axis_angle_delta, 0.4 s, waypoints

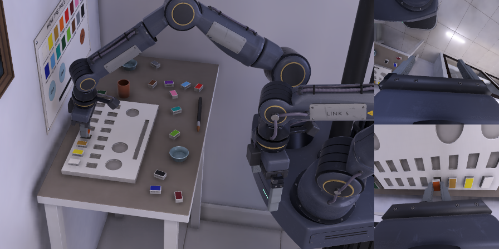R 623 -295 42, 4 -17 -98, 34 93 -15, 18. L 260 241 270, 0 0 -100, 0 100 0, 110. Base. Camera 644 1154 1209, -17 -76 -62, -98 20 3

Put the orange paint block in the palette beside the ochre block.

right position: -0.2 0.3 -0.9; rotation: 0.96 0.27 -0.01 3.2; gripper: 1.2
left position: 0.0 0.0 0.0
base: 0.0 0.0 0.0
